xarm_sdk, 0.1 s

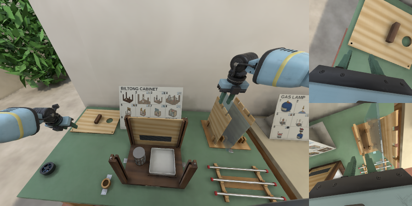R 578 -422 280, 1 -3 -100, -21 -98 3, 28. L 650 473 85, 38 0 -92, 0 -100 0, 50. Base. Head -6 40. Camera 156 -9 658, 76 -7 -65, -10 -100 0
right.set_servo_cartesian([578.4, -422.3, 279.9, 178.3, -0.8, -12.0])
right.set_gripper_position(215)
left.set_servo_cartesian([650.3, 472.8, 85.1, 180.0, -22.5, 0.3])
left.set_gripper_position(389)
base.move(0.0, 0.0, 0.0)
head.move(-5.6, 40.2)

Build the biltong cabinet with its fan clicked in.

right.set_servo_cartesian([579.3, -427.7, 273.4, 178.7, -0.3, -9.7])
left.set_servo_cartesian([650.3, 473.0, 84.9, 180.0, -22.5, 0.3])
base.move(-0.1, -0.1, 0.0)
head.move(-5.6, 40.3)
